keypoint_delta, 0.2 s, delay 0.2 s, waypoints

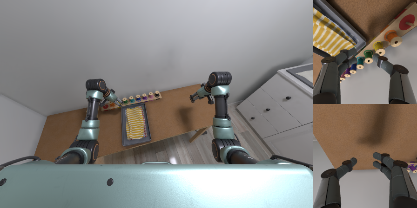R 272 563 418, -8 97 24, -96 -1 -29, 37, tips 0 -28 145, 12 27 147, -12 27 146. L -277 622 431, 15 96 22, -81 -1 58, 38, tips 0 28 146, 12 -27 147, -12 -27 146. Base. Head 0 56. Camera 732, 0 83 56, 100 0 0

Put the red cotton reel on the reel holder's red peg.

R500500500495501498504501501t500500500i500500500m500500500 L422499484501502491491502493t500500500i500500500m500500500 B500500499 E498500
